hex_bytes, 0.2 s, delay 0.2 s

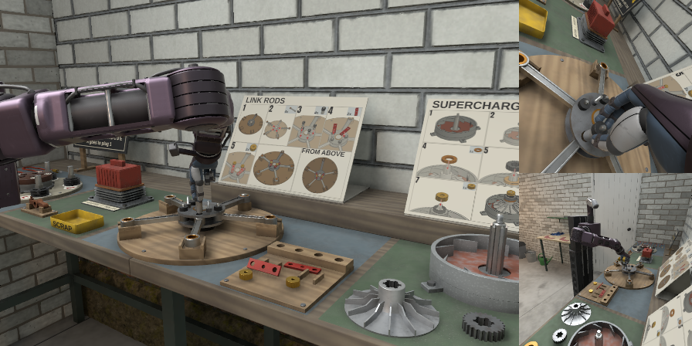R -150 278 1013, -2 100 0, -30 -1 96, 14, tips 12 24 105, 20 51 106, 5 51 104, -9 36 47, -19 35 42. Base. Camera 384, 0 22 98, 100 1 0

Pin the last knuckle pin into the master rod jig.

7FB7FD893800800800FE3800800800800800800800800800800800800800800800800800800
